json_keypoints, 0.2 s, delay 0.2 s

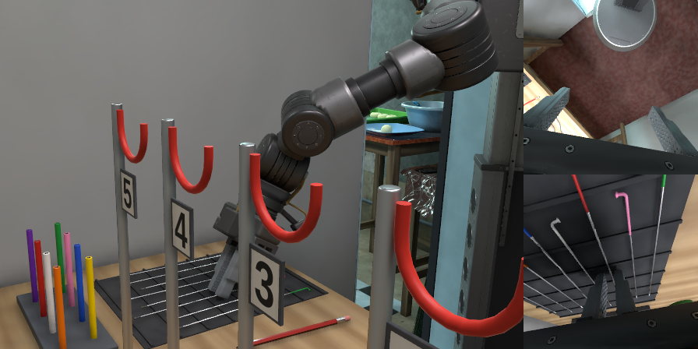R 542 -559 817, 36 -35 -86, 69 73 0, 12. L 315 -51 1193, 0 0 -100, 0 100 0, 110. Camera 1276 -337 1182, -95 -21 -24, -22 98 2
{"right": {"points": [498.3, -517.3, 921.2, 530.9, -570.5, 817.5, 553.2, -547.0, 817.4]}, "left": {"points": [315.2, -51.3, 1313.4, 315.1, 13.6, 1193.3, 315.1, -116.4, 1193.4]}}

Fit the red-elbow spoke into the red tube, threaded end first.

{"right": {"points": [498.6, -517.4, 924.5, 535.5, -566.0, 820.7, 549.3, -551.5, 820.7]}, "left": {"points": [315.1, -51.1, 1313.3, 315.0, 13.8, 1193.3, 315.1, -116.2, 1193.4]}}
